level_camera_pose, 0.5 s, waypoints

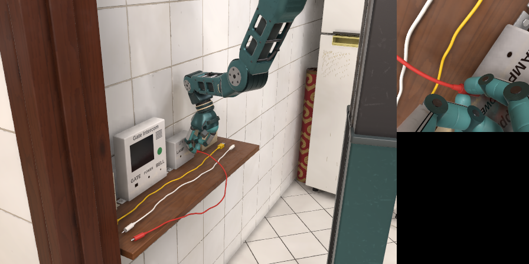R -8 562 1272, -24 96 15, -81 -28 51, 19, tips 0 30 105, 10 6 149, -12 7 149. Base. Camera 611, 0 36 93, 100 1 0
R498641568476596515419472551019t500500500i500500500m500500500 B500500500

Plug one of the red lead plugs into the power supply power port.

R496640569476596515419472551016i482489487m519489487
